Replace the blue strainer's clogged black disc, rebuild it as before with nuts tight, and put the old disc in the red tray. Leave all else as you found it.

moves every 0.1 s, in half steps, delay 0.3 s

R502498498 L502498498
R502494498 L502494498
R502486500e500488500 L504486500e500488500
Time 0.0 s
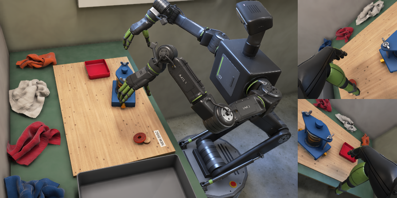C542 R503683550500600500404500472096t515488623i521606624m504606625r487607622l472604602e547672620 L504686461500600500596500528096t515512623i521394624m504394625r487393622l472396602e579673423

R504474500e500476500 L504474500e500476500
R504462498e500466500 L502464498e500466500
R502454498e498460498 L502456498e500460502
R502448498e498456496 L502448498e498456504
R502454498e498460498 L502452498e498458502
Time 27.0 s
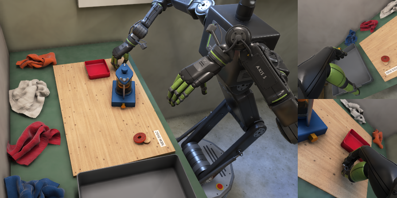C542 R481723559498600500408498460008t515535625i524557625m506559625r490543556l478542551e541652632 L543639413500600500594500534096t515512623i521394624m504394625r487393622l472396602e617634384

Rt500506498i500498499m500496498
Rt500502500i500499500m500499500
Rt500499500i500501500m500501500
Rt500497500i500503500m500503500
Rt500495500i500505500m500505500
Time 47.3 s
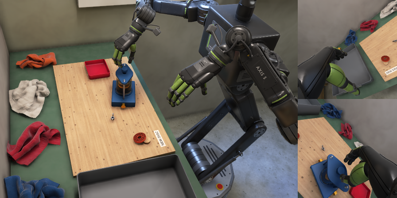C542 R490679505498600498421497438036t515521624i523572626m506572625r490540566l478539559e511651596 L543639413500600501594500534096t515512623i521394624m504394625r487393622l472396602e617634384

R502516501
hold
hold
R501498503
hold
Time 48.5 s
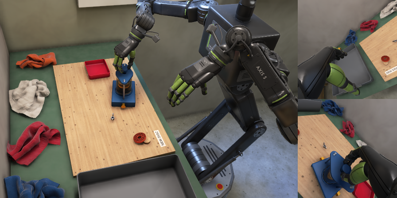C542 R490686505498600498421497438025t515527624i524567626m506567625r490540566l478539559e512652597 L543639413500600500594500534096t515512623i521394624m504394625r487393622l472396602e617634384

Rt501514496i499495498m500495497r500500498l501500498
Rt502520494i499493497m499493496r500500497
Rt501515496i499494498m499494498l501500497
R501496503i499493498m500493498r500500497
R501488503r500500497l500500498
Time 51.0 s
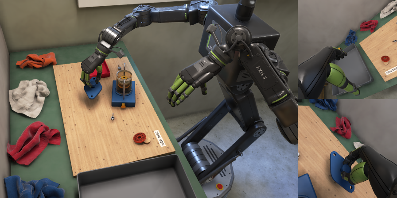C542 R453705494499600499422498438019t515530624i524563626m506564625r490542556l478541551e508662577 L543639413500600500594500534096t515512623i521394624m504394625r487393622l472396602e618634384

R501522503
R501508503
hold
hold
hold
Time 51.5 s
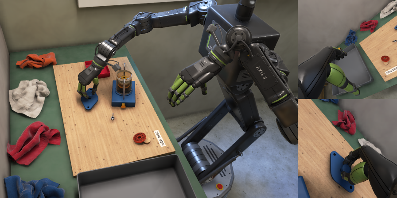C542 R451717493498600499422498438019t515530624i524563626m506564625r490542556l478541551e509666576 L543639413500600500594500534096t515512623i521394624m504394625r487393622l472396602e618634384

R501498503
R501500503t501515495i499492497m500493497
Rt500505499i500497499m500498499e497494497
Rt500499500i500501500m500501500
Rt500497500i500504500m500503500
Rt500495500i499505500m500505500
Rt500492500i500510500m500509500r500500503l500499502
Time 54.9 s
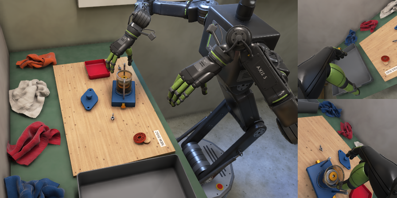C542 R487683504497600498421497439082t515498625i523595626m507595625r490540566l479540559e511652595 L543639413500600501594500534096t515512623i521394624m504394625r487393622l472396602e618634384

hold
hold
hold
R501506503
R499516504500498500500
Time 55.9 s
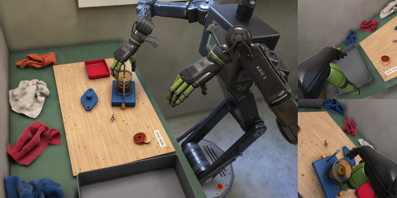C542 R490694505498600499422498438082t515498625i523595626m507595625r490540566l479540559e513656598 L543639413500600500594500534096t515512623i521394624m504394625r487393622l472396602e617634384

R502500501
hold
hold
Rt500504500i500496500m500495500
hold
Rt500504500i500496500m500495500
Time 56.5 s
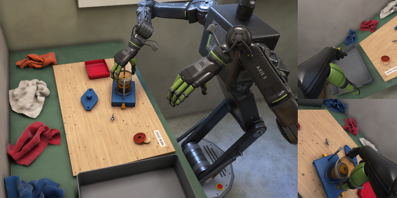C542 R490696505498600499422498438082t515498625i523595626m507595625r490540566l479540559e513658598 L543639413500600500594500534096t515512623i521394624m504394625r487393622l472396602e617634384

Rt500504500i500496500m500495500
Rt500504500i500496500m500495500
Rt500504500i500496500m500495500
Rt500499500i500496500m500501500
Rt500501500i501500500m500499500
Rt500507500i500498500m500497500r500500499l500500499
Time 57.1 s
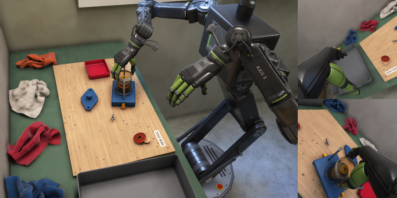C542 R490696505498600498422498438068t515505625i523588625m506588625r490540566l479540559e513658598 L543639413500600500594500534096t515512623i521394624m504394625r487393622l472396602e617634384

Rt501513500i500496500m500493499r500500497l500500497
R501496503t501515500i499493500m500492499
R501486503r500500497
R501474503t500515499i499492500m500491499r500500497l501501498
R501460503l501501498
R501450503r500500497l501501498
R502448501r500500497l500500498
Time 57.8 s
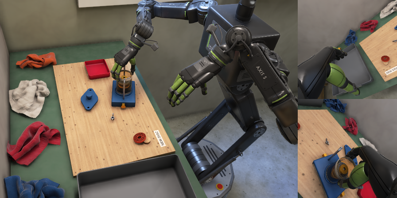C542 R490695505498600499422498438066t515506625i524587625m506587625r490540563l479540556e513657598 L543639413500600500594500534096t515512623i521394624m504394625r487393622l472396602e617634384

R502448501
R501450503r500501497l500500498
R501448503
R501444503
R501440503r500501499l500501499e494464494
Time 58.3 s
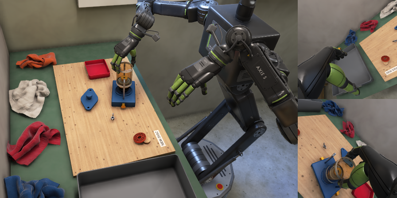C542 R490682505498600498422498438065t515506624i524586625m506587625r490540559l479541553e511651596 L543639413500600500594500534096t515512623i521394624m504394625r487393622l472396602e617634384

R502434501
R501436498
R499452478r499501499
R497466454
R495482426
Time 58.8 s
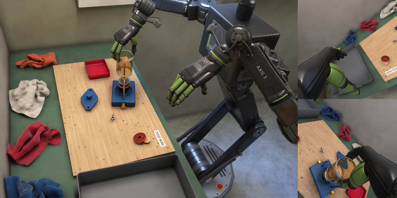C542 R490666505498600498422498438065t515506624i524586625m506587625r490542557l478542551e509642594 L543639413500600501594500534096t515512623i521394624m504394625r487393622l472396602e618633384

R494492406
R495500398
R495512398
R494536411
R496560424e502520435
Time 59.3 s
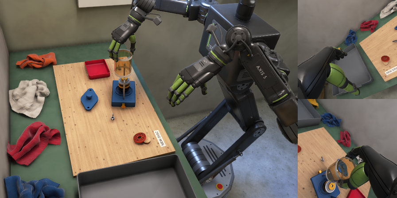C542 R488660490499600498422498438065t515506624i524586626m506587625r490542556l478542551e505639578 L543639413500600500594500534096t515512623i521394624m504394625r487393622l472396602e618633384

R496574430
R496578430
R496578430
R496580430
R495578437
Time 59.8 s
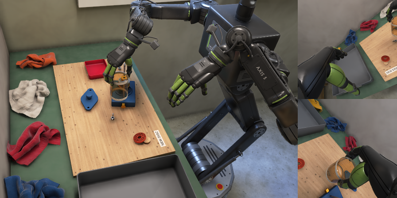C542 R486674463499600499422498438065t515506624i524586626m506587625r490542556l478542551e505645552 L543639413500600500594500534096t515512623i521394624m504394625r487393622l472396602e617634384

R498576448497502501500
R498570470
R500560489e510526489
R500540500
R501522504
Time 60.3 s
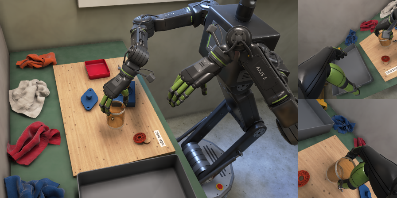C542 R485694447499600499421498438065t515506624i524586626m506587625r490542556l478542551e510653539 L543639412500600501594500534096t515512623i521394624m504394625r487393622l472396602e617634384

R501510504
R501500503
hold
hold
Rt501511500i499495500m500494499
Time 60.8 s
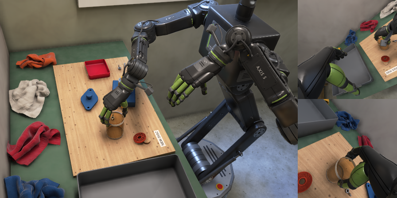C542 R485705445498600498421498438065t515506624i524586625m506587625r490542556l478542551e511658538 L543639413500600500594500534096t515512623i521394624m504394625r487393622l472396602e617634384

Rt500504500i500498500m500498500
Rt500499500i500501500m500501500
Rt500497500i500503500m500503500
Rt500495500i500505500m500505500
Rt500493500i500508500m500508500r500500503l501498502
Rt500495500i500506500m500506500r500499504l501497503
Rm500503500r500498507l500498505
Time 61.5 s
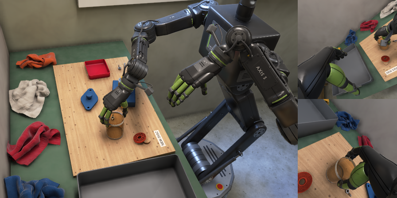C542 R485704445498600498421498438072t515503624i524589626m506590625r490542556l478542551e511658538 L543639413500600501594500534096t515512623i521394624m504394625r487393622l472396602e617634384

hold
Rr500500504l500500503
Rr500500502
Rr500500502l501500502
Rr500500502
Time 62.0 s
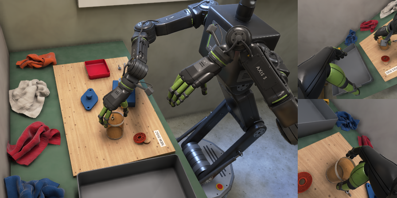C542 R485704445498600498421498438083t515498624i524595626m507596625r490541564l478539557e511658538 L543639413500600501594500534096t515512623i521394624m504394625r487393622l472396602e617634384

Rl501500502
R501486503r500500501
R501472503l500500501
R501454503
R502444507
R504444525
R506450549500502500500
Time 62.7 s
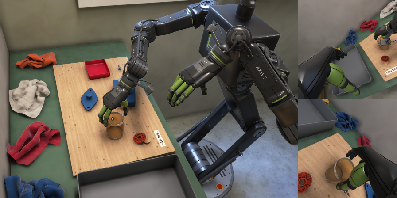C542 R485702445498600498421497438083t515498624i524595626m507596625r490540566l479539559e511657538 L543639413500600501594500534096t515512623i521394624m504394625r487393622l472396602e617634384

R507460575500506500500
R508462594500508500500e479482575
R509464603502508501500
R508466605502508501500
R509474603501508498500
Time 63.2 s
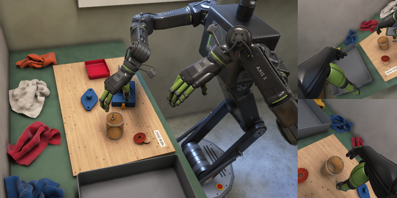C542 R486688457498600498419497441083t515498624i524595626m507596625r490540566l479539560e506650552 L543639413500600501594500534096t515512623i521394624m504394625r487393622l472396602e617634384

R510484606501508498500
R510506606501508498500
R510524602500508500500e516510591
R510536591503508499500e519512582
R506538577503506499500e521514570
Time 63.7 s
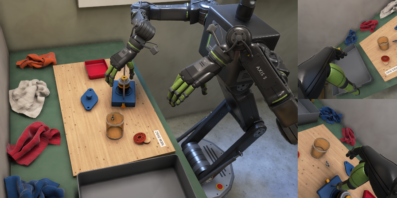C542 R488681482497600498416497446083t515498624i524595626m507596625r490540566l479539560e505649572 L543639413500600501594500534096t515512623i521394624m504394625r487393622l472396602e617634384

R504530553
R505516532500502500500
R503506514
hold
hold
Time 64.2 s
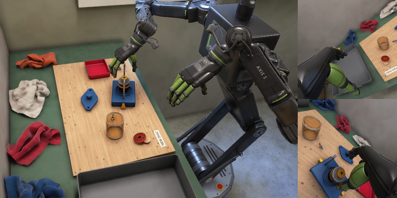C542 R490690505497600499412497452083t515498624i524595626m507596625r490540566l479539560e511653594 L543639413500600500594500534096t515512623i521394624m504394625r487393622l472396602e618634384

hold
R501502503t500506500i500495500m500494500
R503506503t500512500i500489500m500488500
R503508503t500512500i500489500m500488500
R502508501497500501500t500511500i500489500m500488500
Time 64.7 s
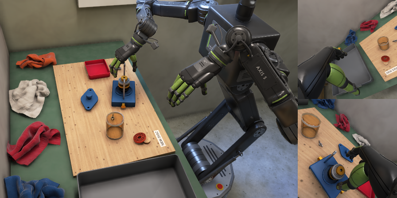C542 R490691505497600499412497452083t515498624i524595626m507596625r490540566l479539560e511653594 L543639413500600501594500534096t515512623i521394624m504394625r487393622l472396602e617634384

R502508501t500511500i500489500m500488500
R501508503499502502500t500510500i500488500m500488500
R501508503t500509500i500495500m500495500
R502508501t500502500i500495500m500496500
R502508501t500503500
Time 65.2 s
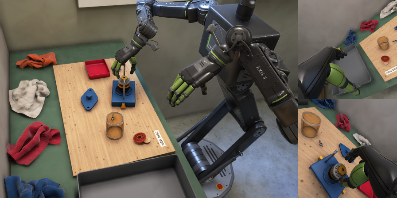C542 R490693505497600498412496452046t515515625i524577626m506576626r490540566l479539560e511655595 L543639413500600500594500534096t515512623i521394624m504394625r487393622l472396602e617634384

R501508503m500497499
R501508503t501512498i499493499m500494498r500500498l500500498
R501508503t500502500i500499500m499500500r500499500l501500500
R501508503i500501500m500502501
R501508503t499496501r500500501l500500501
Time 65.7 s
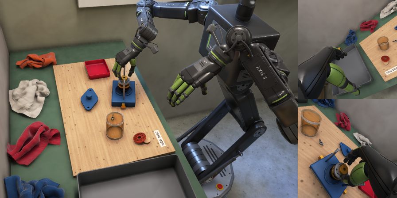C542 R490696505496600498412496453033t515522625i524570626m506570625r490540566l478539560e512656595 L543639413500600500594500534096t515512623i521394624m504394625r487393622l472396602e617634384

hold
Rt500499500
hold
hold
R504500501t500506500i500495500m500495500
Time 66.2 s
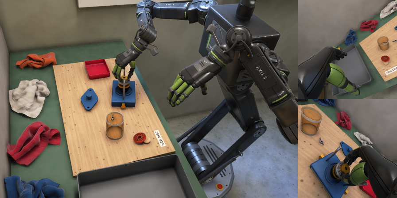C542 R490698505496600498412496453032t515524625i523570626m506570625r490540566l478539560e512657595 L543639413500600500594500534096t515512623i521394624m504394625r487393622l472396602e617634384

hold
R504498501500498500500i500494500m500494500
Rt500501499i500499499m500498499
Rt501512496i499494498m500493497r500500499l501500499
R504498501500496500500t502524492i499489496m499488495r500500497l501500497
R504498501498482499500t503531488i498484495m499484493
R503498503498464499500r500500497l501500497
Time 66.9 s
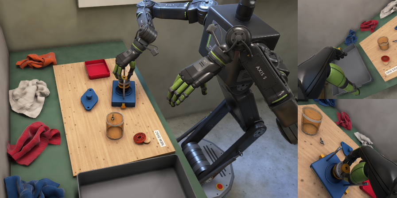C542 R490698505496600498412496452025t515527624i524566625m506567626r490540566l478539560e512657595 L543639413500600501594500534096t515512623i521394624m504394625r487393622l472396602e617634384

R501498503500440500500r500500497l501501497
R501498503500420500500t501521493i498489497m500488495e513474539
R501498503498416499500t501522492m500487495r500500497l500500498
R501498503498422499500r500501497l500500498e502478511
R502498501497424501500t501525490i498488496l500500498
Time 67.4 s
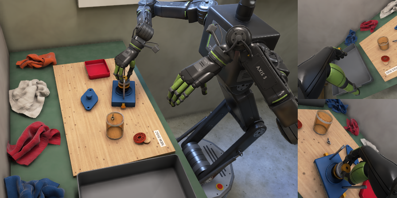C542 R491699505498600497434497425021t516530624i524564625m506567625r490540562l479540555e515654603 L543639413500600500594500534096t515512623i521394624m504394625r487393622l472396602e618634384

R502498501497422501500t502528489i498486496m500485494r500501497l500501498
R503498499500418500500
R503498499500416500500r500501498l500501499
R503498499498416499500t501529488l500501499
R503498499498424499500
